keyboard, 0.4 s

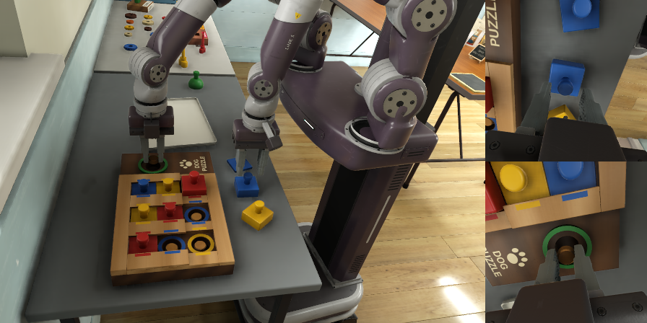R -150 538 706, 1 100 1, -98 1 -20, 23. L 81 531 682, 0 100 0, 98 0 17, 40. Base. Camera 603, 7 60 80, 99 -12 0

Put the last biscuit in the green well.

R> a1 f14 s3 x4 L> a1 f17 w1
